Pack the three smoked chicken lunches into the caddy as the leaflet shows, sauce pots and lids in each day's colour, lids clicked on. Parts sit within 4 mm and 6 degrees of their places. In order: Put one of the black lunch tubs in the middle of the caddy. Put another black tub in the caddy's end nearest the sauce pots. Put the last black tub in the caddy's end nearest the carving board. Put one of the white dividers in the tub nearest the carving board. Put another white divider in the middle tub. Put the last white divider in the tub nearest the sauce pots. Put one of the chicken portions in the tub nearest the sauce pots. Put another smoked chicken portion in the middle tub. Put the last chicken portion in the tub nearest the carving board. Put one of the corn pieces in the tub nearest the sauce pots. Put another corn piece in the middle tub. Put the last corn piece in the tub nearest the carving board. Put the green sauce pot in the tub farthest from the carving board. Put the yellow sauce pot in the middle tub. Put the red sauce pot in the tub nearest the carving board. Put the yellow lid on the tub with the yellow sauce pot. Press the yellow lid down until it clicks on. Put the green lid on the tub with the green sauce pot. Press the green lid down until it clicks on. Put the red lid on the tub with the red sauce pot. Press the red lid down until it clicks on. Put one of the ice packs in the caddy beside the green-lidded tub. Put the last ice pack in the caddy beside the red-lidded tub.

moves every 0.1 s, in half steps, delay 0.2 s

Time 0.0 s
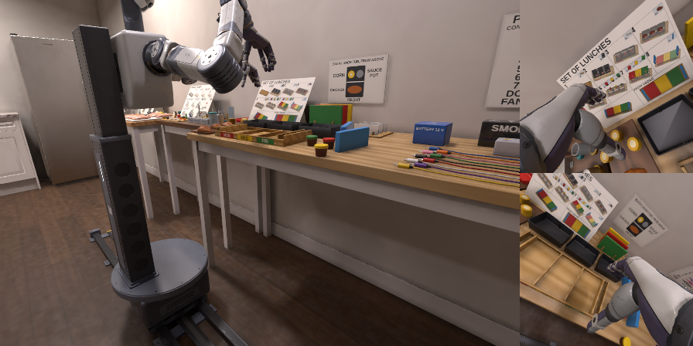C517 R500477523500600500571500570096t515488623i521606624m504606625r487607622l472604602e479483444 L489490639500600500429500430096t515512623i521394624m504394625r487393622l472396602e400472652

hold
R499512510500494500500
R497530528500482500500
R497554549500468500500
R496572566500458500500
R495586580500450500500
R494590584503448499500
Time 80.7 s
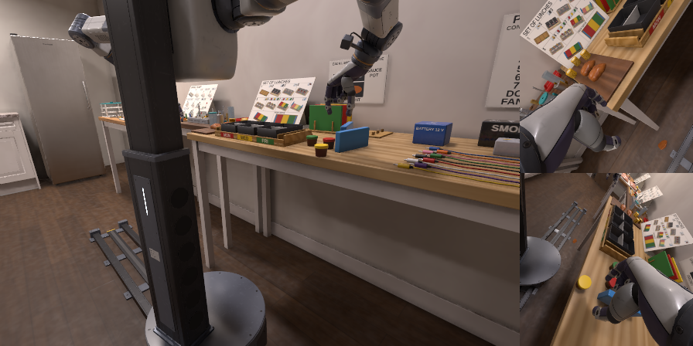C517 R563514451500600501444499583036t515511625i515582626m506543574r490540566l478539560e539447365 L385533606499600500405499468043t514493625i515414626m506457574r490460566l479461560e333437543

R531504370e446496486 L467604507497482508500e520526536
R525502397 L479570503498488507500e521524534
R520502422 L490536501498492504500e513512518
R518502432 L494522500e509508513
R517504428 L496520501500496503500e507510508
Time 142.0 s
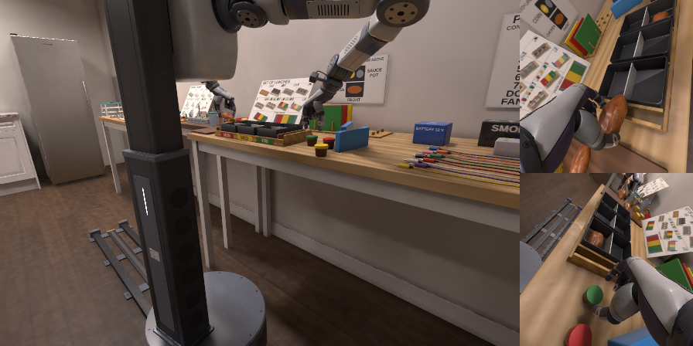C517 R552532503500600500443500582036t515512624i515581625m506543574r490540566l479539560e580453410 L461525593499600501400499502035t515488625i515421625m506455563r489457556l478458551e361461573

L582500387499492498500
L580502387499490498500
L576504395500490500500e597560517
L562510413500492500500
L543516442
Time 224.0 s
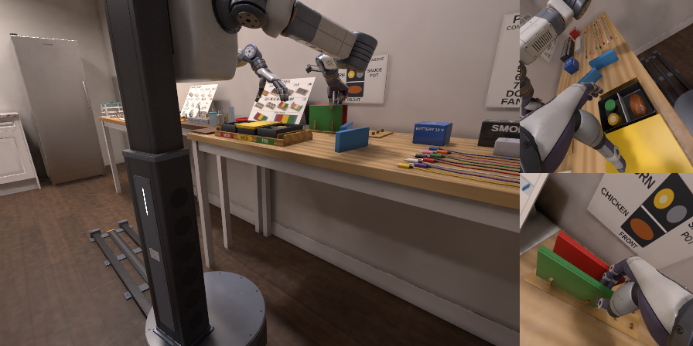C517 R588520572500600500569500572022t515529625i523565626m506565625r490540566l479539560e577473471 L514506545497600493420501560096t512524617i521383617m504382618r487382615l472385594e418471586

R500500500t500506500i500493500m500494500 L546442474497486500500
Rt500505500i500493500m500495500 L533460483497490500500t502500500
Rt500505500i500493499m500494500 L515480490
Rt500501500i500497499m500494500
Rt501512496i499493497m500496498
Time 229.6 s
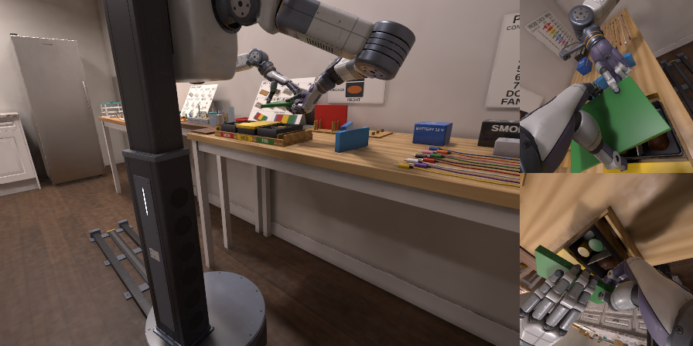C517 R531511520413500549500600500000t515540624i524552626m506553624r490543556l478542551e574480413 L527512535507599492413510548096t515523617i521384618m504384619r488384616l472389598e428474583

Lt500502499i500502501m500505503r500504503
Lt500501499i500503501m499500500r500506503l499499499
R500500500 Lt500495501i500505502m500500499r500501500
Lt499489504i500506502m500500499r500501500
Lt499488504i500506502m500503500
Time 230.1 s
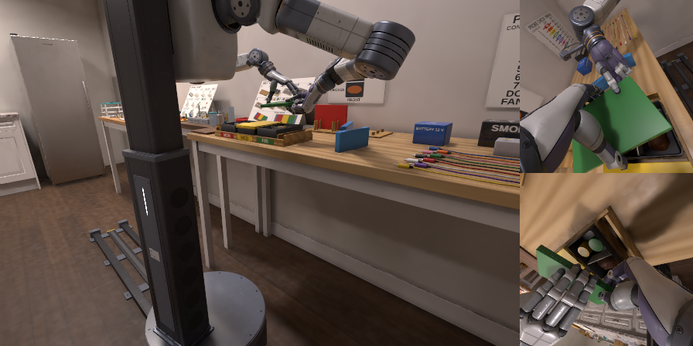C517 R531511520413500549500600500000t515540624i524552626m506553624r490543556l478542551e574480413 L527511535507599492413510548096t515523617i521387620m504387622r487389620l472399604e428474583

Li500507503
Lt500492502i500508503
Lt500494502m500504501
Lm500505501
R498500501t507539478i494479490m498485492
Rt502515495i498493498m499495498
Rt500499500i500501500m500501500
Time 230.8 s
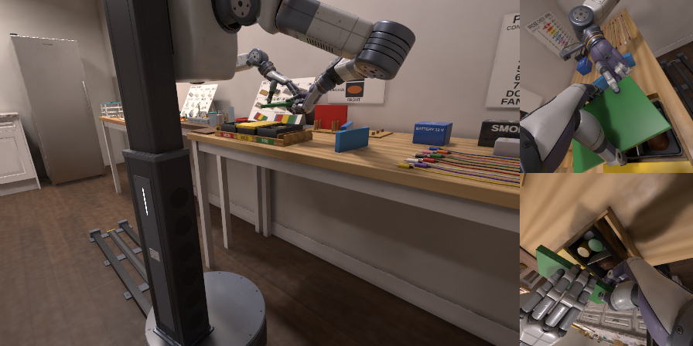C517 R531511520413500549500600499000t515540624i524552626m507553624r490543556l478542551e574480413 L527511535507599492413510548096t515518620i521386620m504387621r487387619l472398604e428474583

Rt500497500i500503500m500503500
Rt500496499i500507500m500505500
Rt500485499i501517500m500517500r500498504l501498503
Rt500487500i500515499l501497504
Rt500491500i499509499m500509500r500498507l500499504
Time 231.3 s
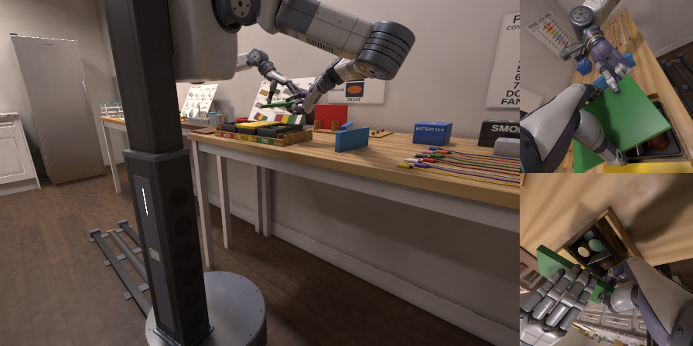C517 R531511520413500549500600500007t515536624i524557626m507557625r490543556l478542551e574480413 L527512535507599492413510548096t516519620i521386620m504387621r487387619l472398604e428474583

Rt500498500i499501499r500500504l500499502 Lt498493501
Rt500501500r500500502l500500502
Ri500499500r500500502
Rr500500502l500500502
hold
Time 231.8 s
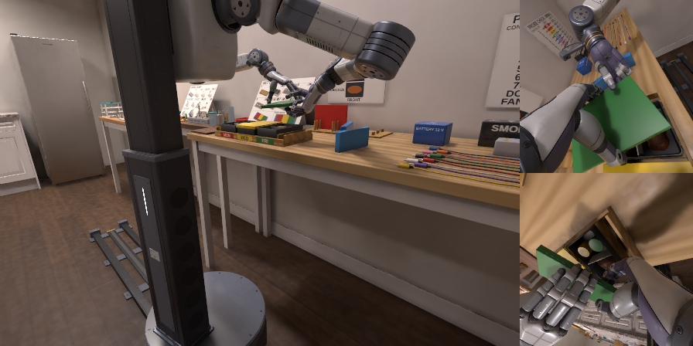C517 R531511520413500549500600500029t515525624i524568625m507569625r490541563l478540556e574480413 L527512535507599492413510548096t516518619i521386620m504387621r487387619l472398603e428474583

Rr500500502l500500502 L500500500t497494502r501502501
hold
R504500499t500503500i500497500m499496500r500499502l501499502
R528500492t501511497i499495499m499496499r500499500l501499500
R555500490500498497500t500502500i500498500m500497500r500499500l501500501
R572498507504488483500t501513497i499494499m500495499r500500499l500500499
R571496531508478467500t499496501i501502501m500502501r500500501l500500501 L500504500
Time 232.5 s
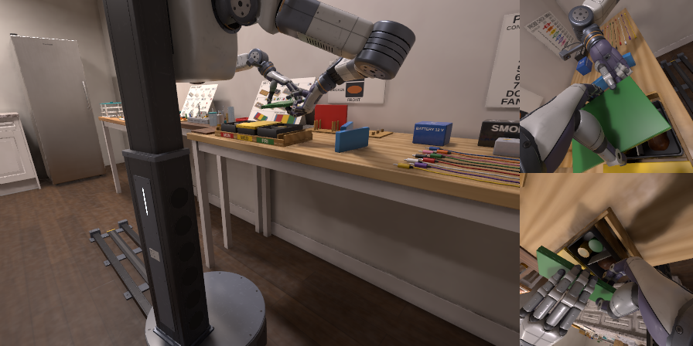C517 R533511520413500549500600500022t515529624i523566625m506566624r490540566l479539559e574479413 L527512535507599492413510548096t514518620i521386620m504387621r488387619l472398603e428474583

R569494556509470452500t501510498i500495499m500495499r500501499l500500499 L495518497501512504500
R566494570510466447500t499493502i501503501m500502501r500500501l500500501 L489536493501524507500
R565492579510464444500 L488548489501536510500
R565492582510464444500 L487552488499540511500
R566490583510464441500 L490548488499528508500t499494501m501505502r500503501
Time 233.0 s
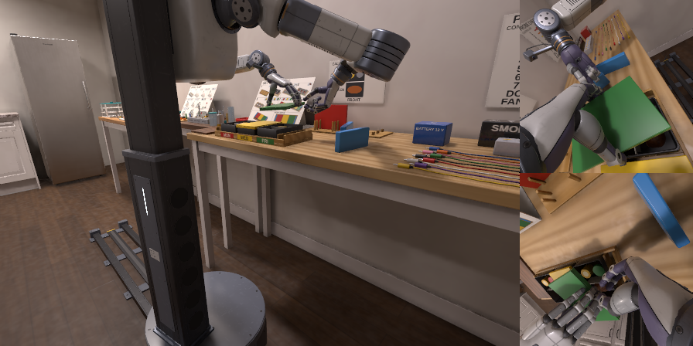C517 R551511528408525532529595509011t516536623i523562625m506562624r490540566l479539559e577481427 L525515535503600492417507555096t514518620i521386620m504387621r488387619l472397603e429475582

R563492583510464441500 L492542494
R560494583509466443500t500499500 L496526498
R559494581509466443500
R559494581510466441500e499464575
R561494580510466441500
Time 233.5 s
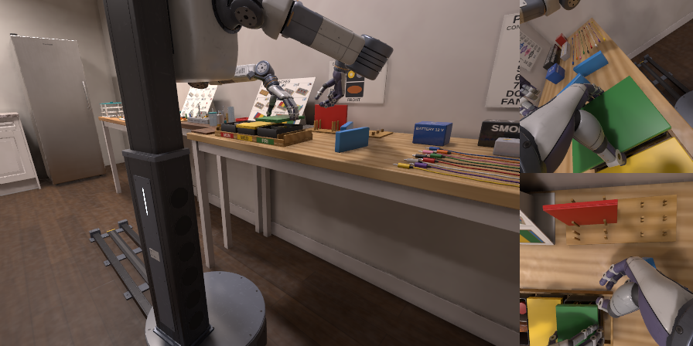C517 R568510547424565508564570532022t515529624i524565626m506565625r490540567l478539560e579478454 L523526532496600492428503570096t515518619i521386620m504387622r488387619l472397603e432479580

R559496578510468441500
R558498580512468440500
R556498578510468441500
R555498574509470443500
R544498560509476452500
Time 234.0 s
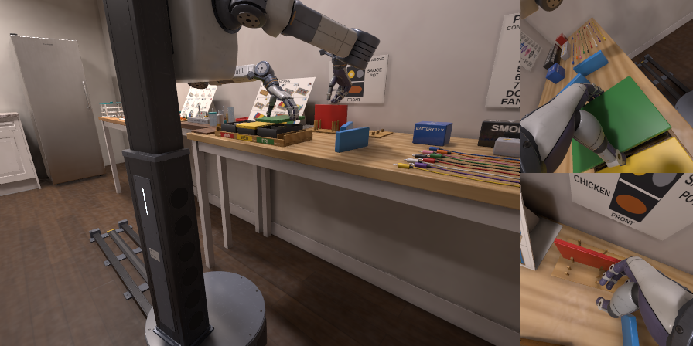C517 R585510567464593498576530557022t515528624i524565626m506565625r490540567l478539560e578471471 L523526532496600492428503569096t515518619i521386620m504387622r488387619l472397603e431479580

R531500542507482465500
R517500523504490480500
hold
hold
R500502500
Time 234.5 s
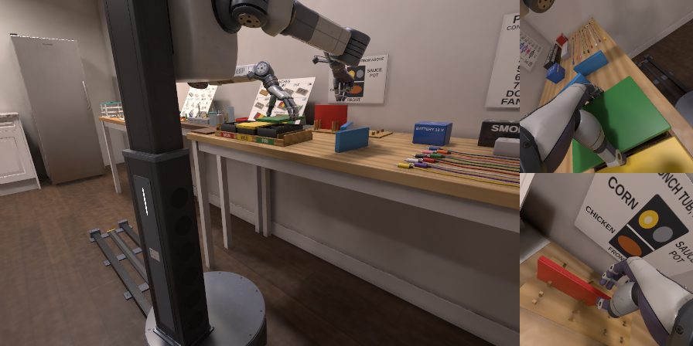C517 R596510580499600499569501572022t515528624i524565626m506565625r490540567l478539560e574469480 L523526533496600492428503569096t515518619i521386620m504387622r488387619l472397603e431479580

L500502500501500502500t500495501i500509503m499506501r500502500
L502512499507502505500
L503524497511504509500
L502528496509502508500t499494502m500505501r500499500
L500526497
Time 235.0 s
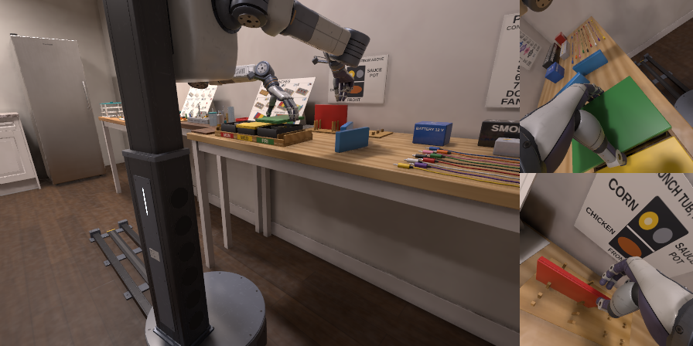C517 R597510580500600500569500572022t515528624i524565626m506565625r490540567l478539560e574469480 L523527533495600494428501570096t516519619i521387620m504388622r488387618l472396603e432479579

L498518501501500502500
L497508503t497495501i500506502m500504501r500502501
L497502503t500499500i500502501m500501500r500501500l500499500
Lt500501499i500499499m500499499r500499499
Lt500503498i500498498m500498498r500497498l500498499
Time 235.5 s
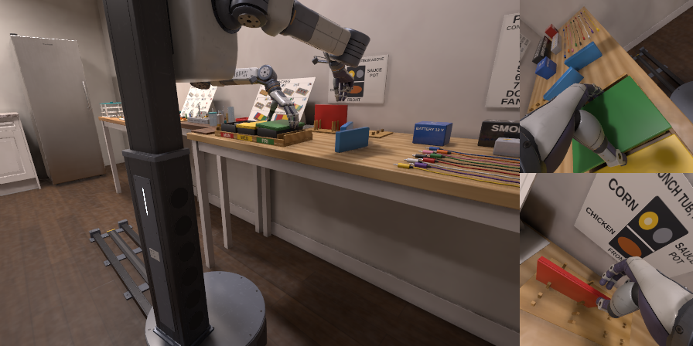C517 R596510580500600500569500572022t515528624i524565626m506565625r490540567l478539560e574469480 L523532532491600498429495570096t515518619i521387620m504387622r488386618l472396603e435480578

hold
hold
L500496500i500500501
L500484500i500500501
L500474500499500498500
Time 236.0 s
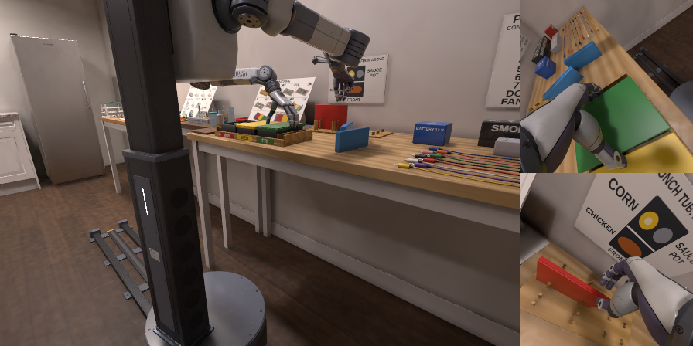C517 R596510580500600500569500572022t515528624i524565626m506565625r490540567l478539560e574469480 L523533533491600498429495570096t515521617i521384618m504385620r488384616l472394601e435480578

L497474497498498494500
L493484492497496490500t500501500m500499499r500499499l501494496
L495492494498498491500
L497498497
Li500500499m500499500l499495496
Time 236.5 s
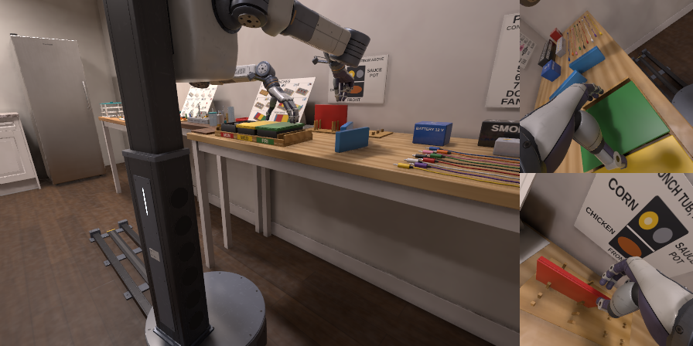C517 R597510580500600500569500572022t515528624i524565626m506565625r490540567l478539560e574469480 L522528532495600496428499570096t515522617i521384619m504385619r488383616l472393601e432479579

Lt500496503i500507504m500504504r500507504l499507505
Lt500489506i500512506m500510506r500512506l499509506
Lt500489506i500511506m500512506r500512505l500509506
Lt500488504i500511503m500512503r500511503
Lt500497501i500499500m500499500r500503501l500501500
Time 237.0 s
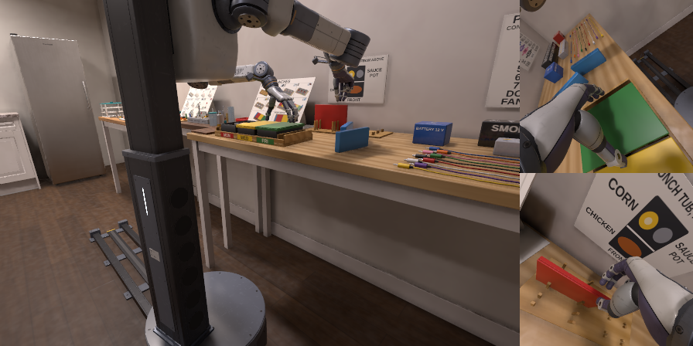C517 R597510580500600500569500572022t515528624i524565626m506565625r490540567l478539560e574469480 L522528532496600496428500570096t515519620i521390622m504388622r488389619l472395602e431479580

Lt500493502i500502501m500500501r500504500l500502501
Lt500499500i500503500m500505500r500503500l500502501
Lt500500501i500502501m500506500
Lt500498500i500503500m500504500
Lt500495501m500499500
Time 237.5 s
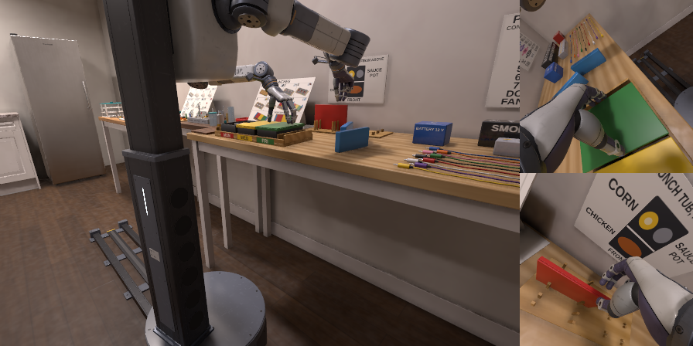C517 R597510580500600500569500572022t515528624i524565626m506565625r490540567l478539560e574469480 L522528532496600496428500570094t515507625i521399625m504396626r488400622l472402605e431479580

Lt500490502i500506501m500500501
Lt500501500i500499500m500501500
Lt500499501i500501501m500503500
Lt500495501i500503501m500504500
Lt500491502i500506501
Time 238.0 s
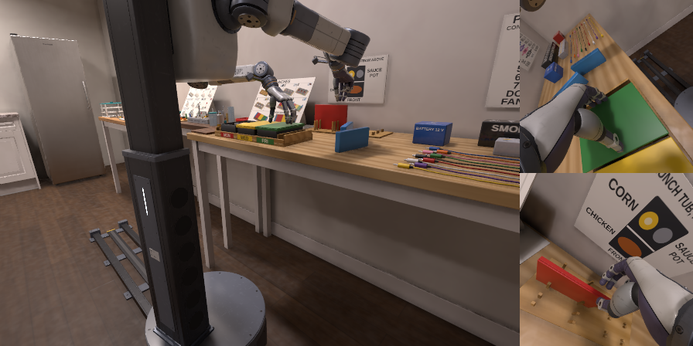C517 R597510580500600500569500572022t515528624i524565626m506565625r490540567l478539560e574469480 L522528532496600496428500570085t515501626i521403626m504400626r488401622l472402606e431479580

Lm500502500
Lt500508499i500495499m500499500
Lt500504499i500496499m500500499
Lt500498500i499500500m500501500
Lt500504499i500499499m500499500
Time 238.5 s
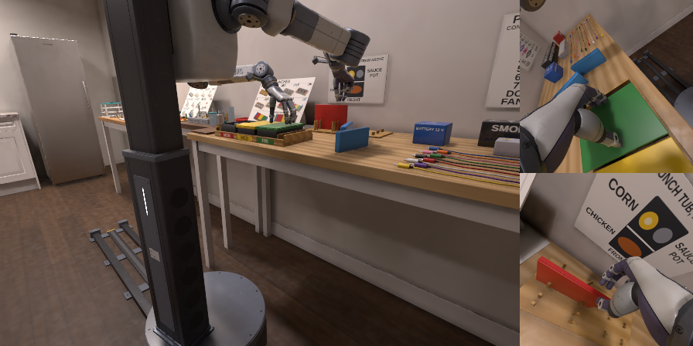C517 R597510580500600500569500572022t515528624i524565626m506565625r490540567l478539560e574469480 L522528532496600496428500570077t515497627i521406627m504404626r488401622l472402606e431479580

Lt500502499m500499500
Lt500507498i500496499m500498500
Lt500503499i500499500
L500502500
L500512500i500501500
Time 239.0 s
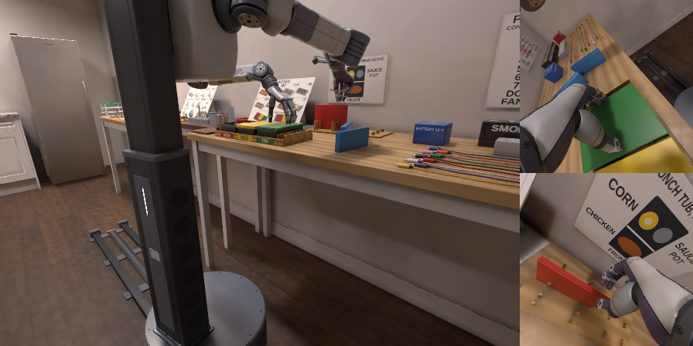C517 R597510580500600500569500572022t515528624i524565626m506565625r490540567l478539560e574469480 L522528532496600496428500570085t515502625i521402625m504403625r488401622l472402606e431479580

L500524500
L500530500e500506497
L500530500
L498530501
L497526503m499498501
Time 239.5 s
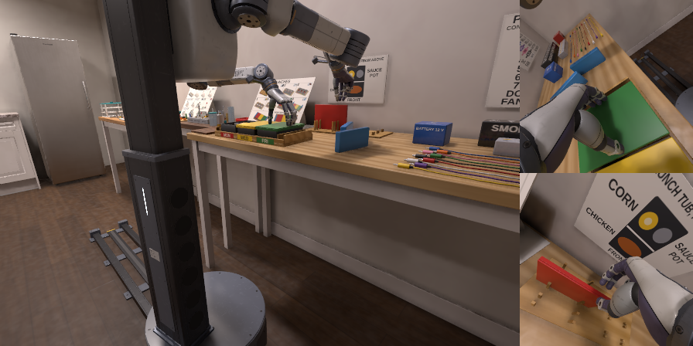C517 R596510580500600500569500572022t515528624i524565626m506565625r490540567l478539560e574469480 L522530531498600496428501570088t515506624i521402625m504403624r488401622l472402606e431480579

L498508504
L498488504t500497501m499497502
L500474503
L500464500t500499500m500499501
L499474498t500500499m500501500
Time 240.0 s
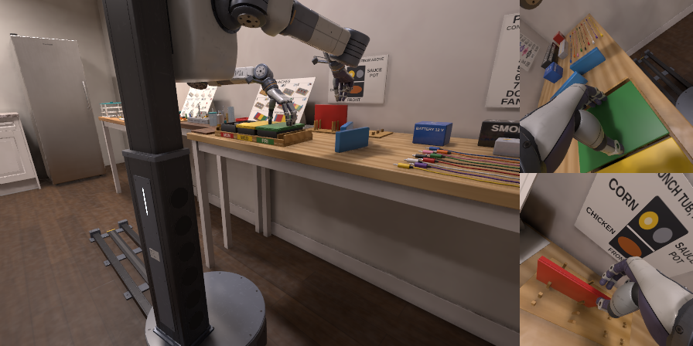C517 R596510580500600500569500572022t515528624i524565626m506565625r490540567l478539560e574469480 L522530532497600496428501570088t515505625i521402625m504402625r488401622l472402606e431480579

hold
Lt500501500
hold
R501504502 L498498504t500506500i500495500m500495500r500495500l500495498
R500518500 L489488520500496500500t500514495i500483493m501483494r500483495l500487492
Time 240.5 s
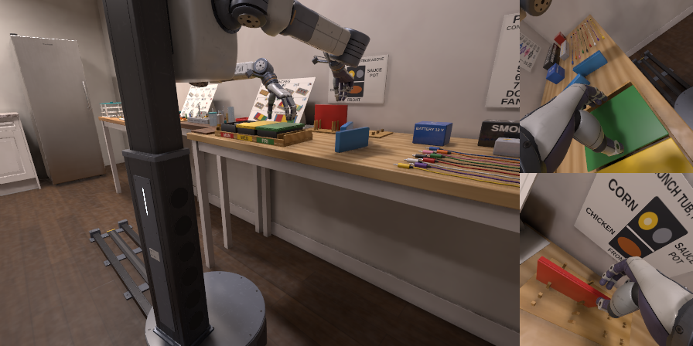C517 R596510580500600500569500572022t515528624i524565626m506565625r490540567l478539560e574469480 L522525532497600496428500570087t515504624i521402625m504401626r488401622l472402606e432477580

R500534500 L478474545500494500500t498518492i500482491m501481492r500482493l500487492
R500542500 L466460571499492498500r500488494
R500540503 L458450592497490500500t498507496m500494497r500495496l500495496
R498536501 L453446601497488500500t502503498i500498499l499495496
R500530500t500505500i500494500m500495500e499506498 L451442603497488500500t502501499e429462519
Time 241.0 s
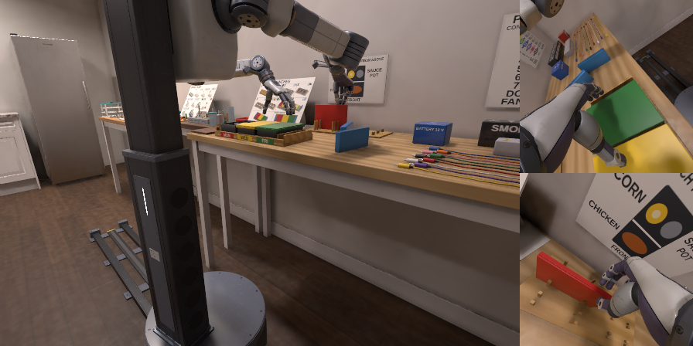C517 R597516580500600500569500572022t515528624i524565626m506565625r490540567l478539560e574471480 L518520540497600496426501567096t513522618i521384618m504383619r488383616l472389598e425475583

R502518499 L450442601498488501500e435460516
Rt500505500i500494500m500495500 L450442601498488501500l500499499e441464511
Rt500505500i500494500m500495500 L451442603497488500500e446468507
Rt500504500i500494500m500495500 L451442605497488500500
Rt500504500i500493500m500495500 L453446599498488501500
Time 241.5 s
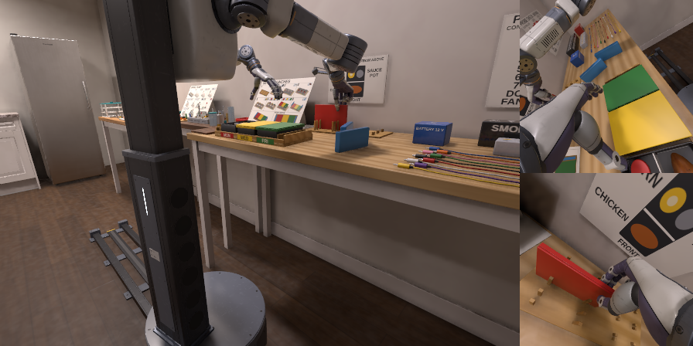C517 R597522581500600500569500572012t515533624i524560626m506561625r490540567l478539560e573473480 L506505566498600493419502559096t515524616i521382617m504381618r488381614l472385594e408466588

Rt500505500i499494499m500495500 L458450589498488501500
Rt500501500i499497499m500495500 L468462567498492501500
Rt501510497i498494498m500497498r500500499 L478474545498496501500
Rt504529487i496486494m499489493r500500497l501500498 L488488523
Rt507544473i494477488m498482487 L497496508
